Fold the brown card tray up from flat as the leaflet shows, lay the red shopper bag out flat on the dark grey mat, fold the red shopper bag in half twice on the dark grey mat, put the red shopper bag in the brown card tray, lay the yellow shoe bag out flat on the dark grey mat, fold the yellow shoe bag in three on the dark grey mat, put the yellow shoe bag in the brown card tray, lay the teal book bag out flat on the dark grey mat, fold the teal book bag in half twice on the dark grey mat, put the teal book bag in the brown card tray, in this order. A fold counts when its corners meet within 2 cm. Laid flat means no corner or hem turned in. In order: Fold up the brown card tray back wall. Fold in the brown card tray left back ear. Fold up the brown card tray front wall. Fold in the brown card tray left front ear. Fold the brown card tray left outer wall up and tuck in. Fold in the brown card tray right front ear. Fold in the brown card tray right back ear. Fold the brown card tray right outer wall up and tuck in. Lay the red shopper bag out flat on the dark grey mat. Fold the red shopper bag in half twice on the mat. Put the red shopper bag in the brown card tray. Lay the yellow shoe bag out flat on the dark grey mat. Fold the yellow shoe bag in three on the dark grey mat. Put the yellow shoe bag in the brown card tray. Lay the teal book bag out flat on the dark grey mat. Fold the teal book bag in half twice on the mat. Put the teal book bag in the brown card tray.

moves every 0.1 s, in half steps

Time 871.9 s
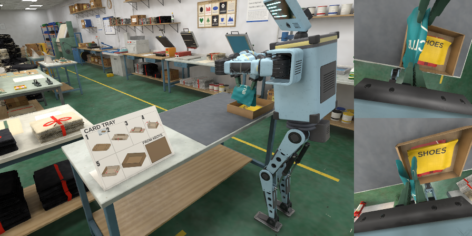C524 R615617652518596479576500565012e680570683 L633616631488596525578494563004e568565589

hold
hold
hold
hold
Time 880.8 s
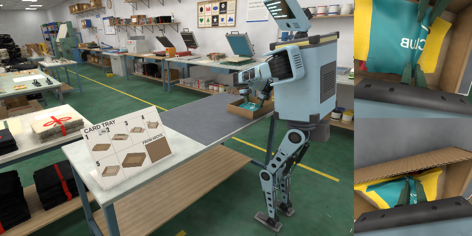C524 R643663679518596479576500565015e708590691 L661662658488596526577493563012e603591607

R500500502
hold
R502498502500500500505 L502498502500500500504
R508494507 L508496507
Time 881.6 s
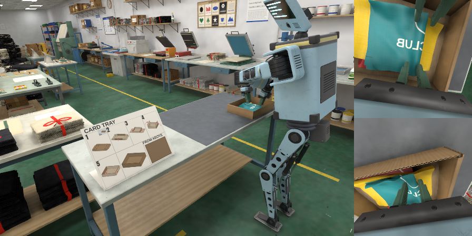C524 R646659681518596479576500565028e711587693 L664658660487596525577494563020e605589609

R482452500505500503500 L473460467491498494504
R473452499505500505500 L460462453486498493500e444490477
R469454500508500507500 L456464446482500492503
R470456502508500507500 L456468444480500492500
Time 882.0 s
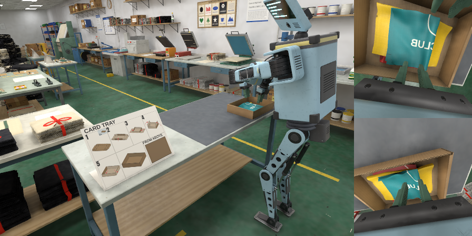C524 R642649681515597482576500565028e710582694 L657650652492598517577495564027e593586604

R470454502508500507500 L455468442480500490503
R470454502508500507500 L453466442480498490500
R472458502507500505500 L457470450482498492500
R484476499 L475482468
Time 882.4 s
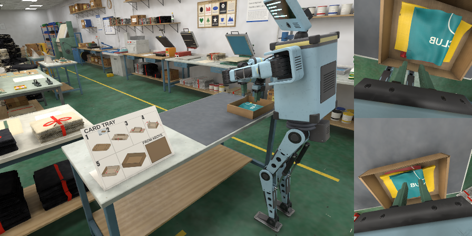C524 R634639682510599489576500565028e706578694 L646642639499600502576499565030e581583597

R494492501500500502500
hold
hold
hold
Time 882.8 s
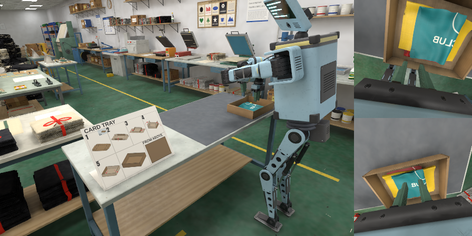C524 R634637682509599489576500565028e706577694 L645641638500600500576500565030e580583596

R502500498 L498502498500504500500
R509502496502508500500 L498504498502516500500
R517502494502516500500 L495506497504530499500
R520502496500518500500 L495506495504536499500
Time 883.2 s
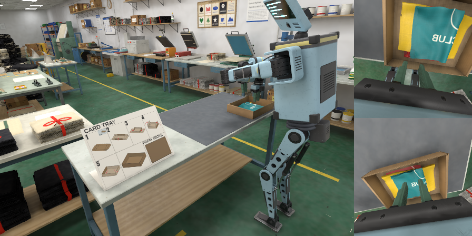C524 R636638681508599490580500560028e708578695 L645642637500600502583499555030e579582596

R520502496500518500503 L495506495504538499500
R519502494502518500500 L495506497506538499500
R519502494502520500500 L495506495506536499500
R519502494500520500500 L495506495506536499500
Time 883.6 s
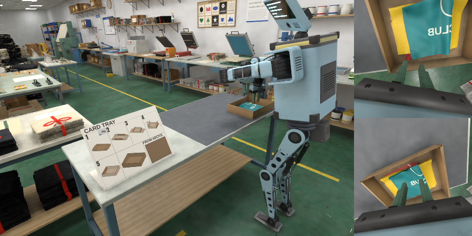C524 R640638680507599489588499548031e713578696 L644643636502600506595497530030e577581594

R521502494500518500500 L495506495506536499500
R521504494502518500500 L497506495504538499500
R519504494502518500500 L495506495504538499500
R519502494500518500500 L495506495506536499500
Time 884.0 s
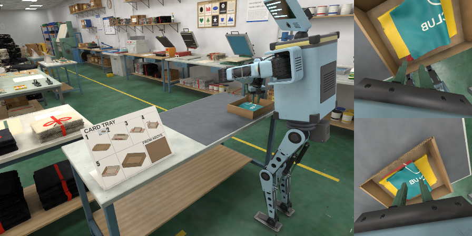C524 R644639679505599489594499535031e718579697 L642645635504600509600496501030e574580592

R519500494500518500503 L497506495506536499500
R521502494500520498500 L497506495504536499500
R521502494502518500500 L495506497504536499500
R520502496502518500500 L495506495506536499500
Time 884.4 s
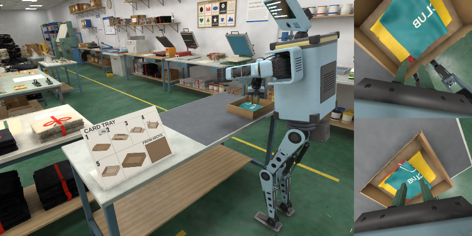C524 R649639677504599489598498521034e723580697 L642646634507599511596496473030e572579590

R519502494500518500500 L497506495506538499500
R519502494500518500500 L497506495506538499500
R522502496502518500500 L495506495506536499500
R519502494502518500500e519494502 L497508495504536499500
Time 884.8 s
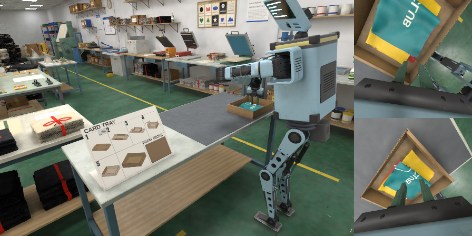C524 R653639676503599490600498507034e728580697 L641647633512598513585497447030e569578587

R519502494500520500503 L497508495504536499500
R519502494500518500500 L495506495506536499500
R521504492500518500500 L497504495506534499500
R522510479500526500500 L499502496504522499500
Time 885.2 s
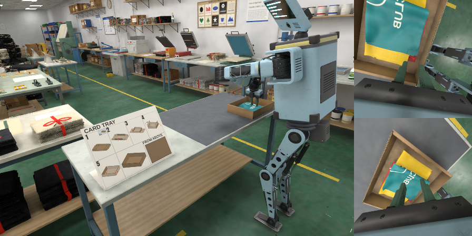C524 R657640675501599490600498495037e732579697 L640649632515598514569499428030e567576585

R524514468500532500500 L500502498
R525516462500534500500
R524518460500534500500 L500500500
R524518460500534502500
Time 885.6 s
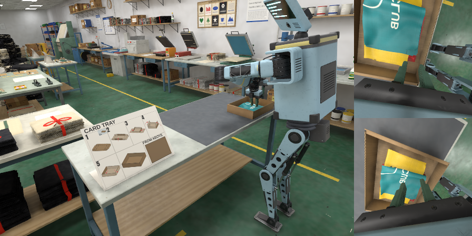C524 R663644667498600490595498468037e737583696 L640649631516598514565500424030e567576585

R525516462500532502500
R525516462500532500500
R525518462500534500500
R524518460500534502500
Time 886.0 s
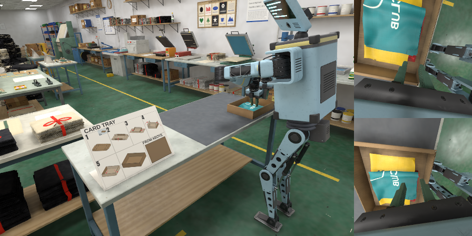C524 R668647658495600491583499445037e741586694 L640649631516598514565500424030e567576585

R523516463500534502500e515512493
R521514465498532502500e513512493
R520514467498528500500e520540479
R516512478500520500500e523558471
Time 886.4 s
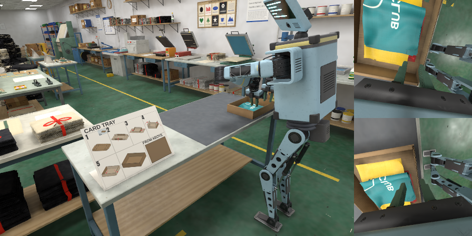C524 R673651650492599492568500427037e745592691 L640649631516598514565500424030e567577585

R508506490e514536481
R504502497500502500500
hold
hold
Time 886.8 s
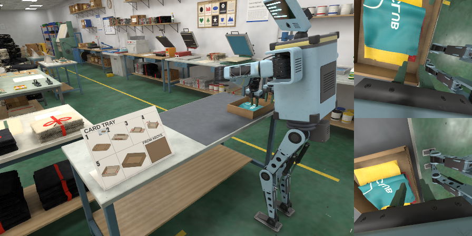C524 R674651649492599493565500424037e747596689 L640649631516598514565500424030e567576585

R505516493508500490500e483546479 L492500493504500497500
R507530486515500483500e471578461 L487500488507500492500
R505534487510500488500e482560465 L490502490
R501530496e498524482
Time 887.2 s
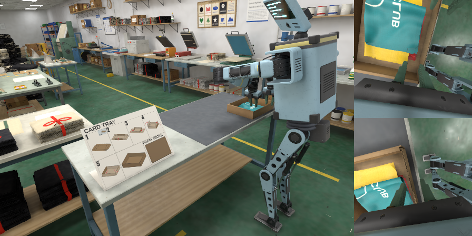C524 R675656647500600499565500424037e744607683 L638649630519597517565500424030e564577581

R502534502502500500500e504510491 L500500500
R502532502
R500530498
R500530498
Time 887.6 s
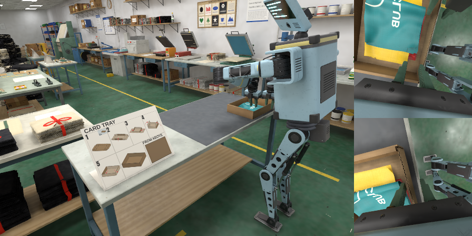C524 R675663647500600500565500424037e745609681 L638649630519597517565500424030e564577581

R500518500
R500506500
hold
hold
hold
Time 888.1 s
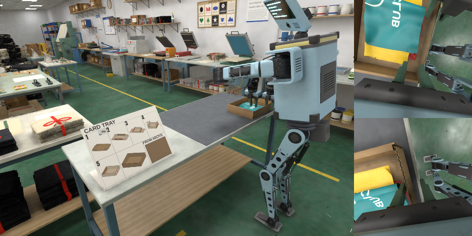C524 R675666647500600500565500424037e745610681 L638649630519597517565500424030e564577581

R500504500
R500508500
R500508500
R500508502
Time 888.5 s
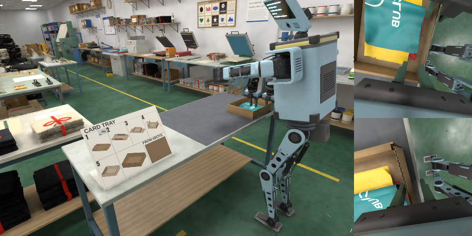C524 R675667647500600500565500424037e745610680 L638649630519597517565500424030e564577581

R500508502
R500510500
R498510500
R498508500
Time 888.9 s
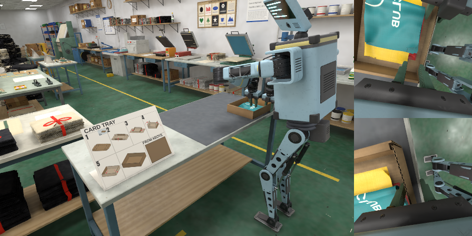C524 R675669647500600500565500424037e745611680 L638649630519597517565500424030e564577581

R500508500
R500508500
R500500500
hold
hold
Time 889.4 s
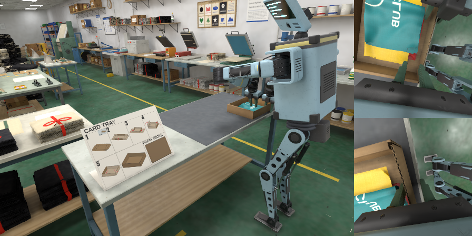C524 R675670647500600500565501424037e745611680 L638649630519597516565500424030e564577581

hold
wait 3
R502502502
R505502503500500498500
R507502505
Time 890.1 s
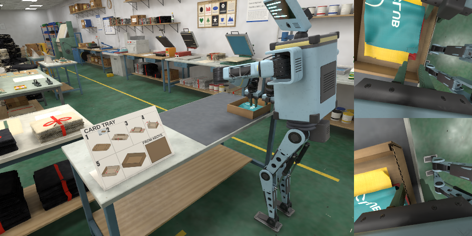C524 R675670647500600500565500424037e746611680 L638649630519597517565500424030e564577581

R508502507
R509502506
R509502506
hold
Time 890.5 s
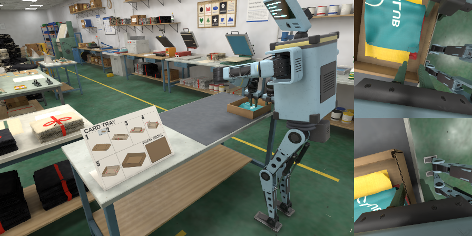C524 R677670649500600500565500424037e747610680 L638649630519597517565500424030e564577581

R502502502
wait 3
R500500500
R500494500
R499484496
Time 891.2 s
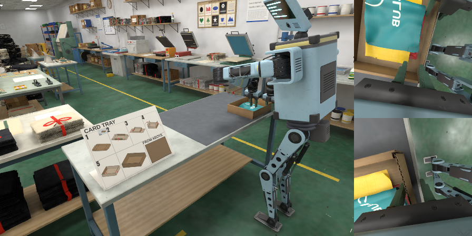C524 R677669649500600500565500424037e748610680 L638649630519597517565500424030e564577581

R492478491
R483476489
R481478488
R483478487
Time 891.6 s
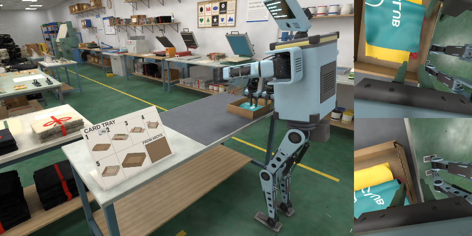C524 R674664646500600500565500424037e744610681 L638649630519597517565500424030e564577581

R490486492
hold
hold
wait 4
R502502502
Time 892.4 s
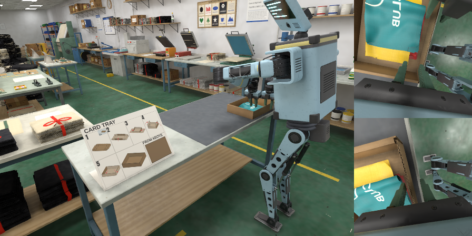C524 R673663646500600500565500424037e742611681 L638649630519597517565500424030e564577581

hold
R500500500
hold
R500494500498500502500 L502500498498500502504
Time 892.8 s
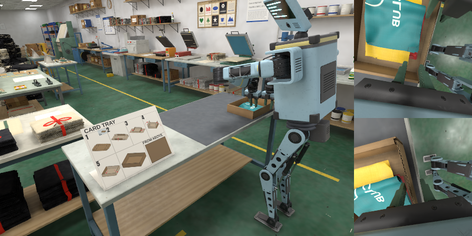C524 R673663646500600500565500424037e742611681 L638649630519597516565500424032e564577581

R503472504493500508500 L516502487490500510500
R508450507488500513500 L532504477482500520500
R512448510487500515500 L534510477482500522500
R513458512487500515500 L527520480484500520500
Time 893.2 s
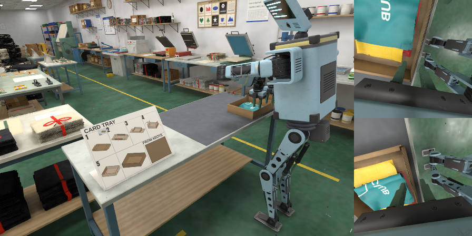C524 R675653647491599492565500424037e749605683 L644651625506600505565500424034e571576590

R513474514488500513500 L516536489487500515500
R513486514490500510500 L507546496492500510503
R510494508 L502542500
R503498504 L500532500
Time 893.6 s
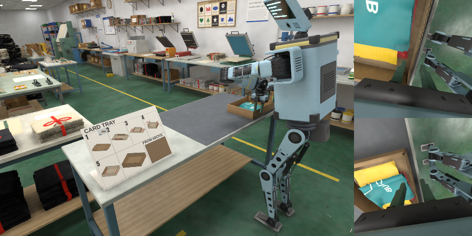C524 R677650650485598486565499424037e758599683 L645660624500600500565500424037e578581595

L500528500
L500526500
L500518500
hold
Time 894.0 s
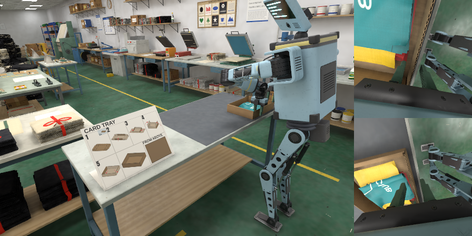C524 R677650650485598486565499424037e758599683 L645664624500600500565500424037e579584595

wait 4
L500500502
hold
hold
hold
L502506500
L502514498
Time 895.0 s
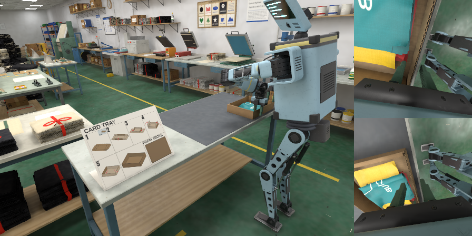C524 R677650650485598486565499424037e758599683 L645665625500600500565500424037e579584595

L500520498
L500518498
L500510498
hold
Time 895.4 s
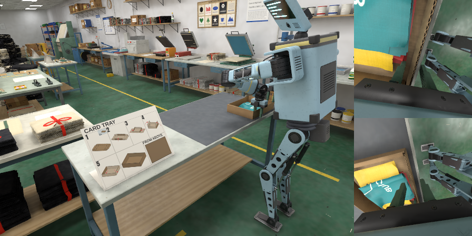C524 R677650650485598486565499424037e758599683 L645668624500600500565500424037e580586595

hold
hold
L500504500
L500506500
L500508500
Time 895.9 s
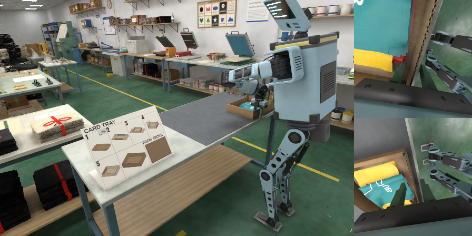C524 R677650650485598486565499424037e758599683 L645669624500600500565500424037e580586595

L500508500
L500500500
hold
hold
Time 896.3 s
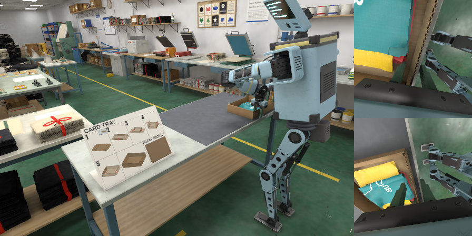C524 R677650650485598486565499424037e758599683 L645669624500600500565500424037e580586595

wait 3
L500502502
L503502505498502500500
L506502507
L508502509
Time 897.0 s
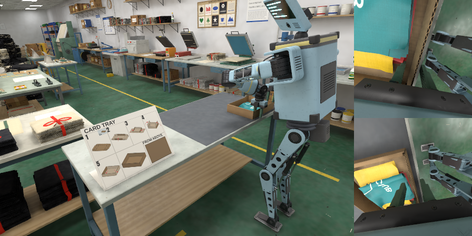C524 R677650650485598486565499424037e758599683 L646669625500600499564500424037e581586596

L510502508
L510502508
hold
hold
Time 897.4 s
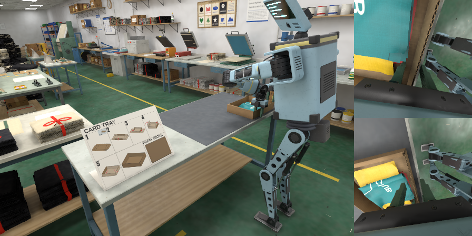C524 R677650650485598486565499424037e758599683 L647669627500600499565500424037e582587597

hold
L500492500
L500480498502500498500
L497470496503500495500
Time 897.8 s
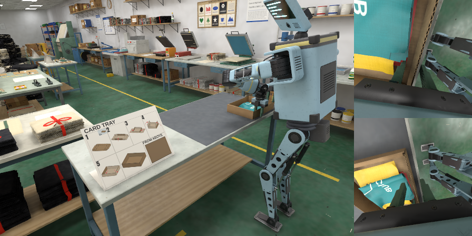C524 R677650650485598486565499424037e758599683 L647667626500600500564500424037e581586597

L495464495505500495500
L498458498505500495500
L501452504505500493500
L503452505505500493500
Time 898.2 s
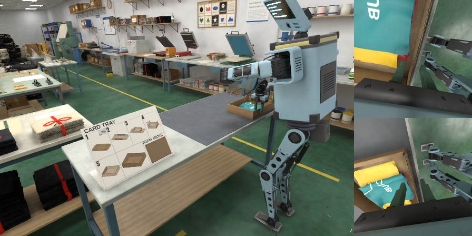C524 R677650650485598486565499424037e758599683 L647658626505600504565500424037e577581595

L503454505505500493500
L501472504
L500492500502500500500
hold
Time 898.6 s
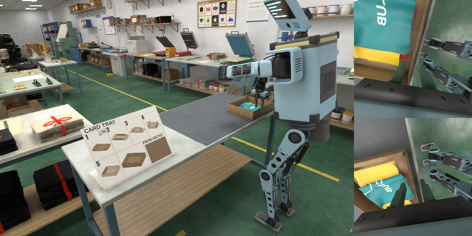C524 R677650650485598486565499424037e758599683 L647651627508600506564500424037e575577594

hold
R502500502 L499498504498486498500
R503500504 L497498507495472497500
R505500503 L497498507495466495500
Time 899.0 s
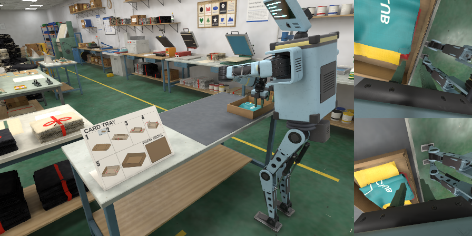C524 R678650650485598486565499424037e759599683 L647651627508600506570499428037e575578593

R505500503 L497496507497464495500
R505500503 L497496507497466496500
R503500504 L497496505495466497500
R503500504 L497498505495466495500
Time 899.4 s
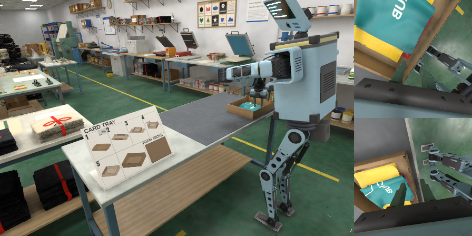C524 R678650651485598486565499424037e760598683 L646650629510599505586494449037e574580592

R505500505 L497496507495466495500
R505500505 L497496507497466496500
R505500503 L497498507497466496500
R505500503 L497498507495466495500
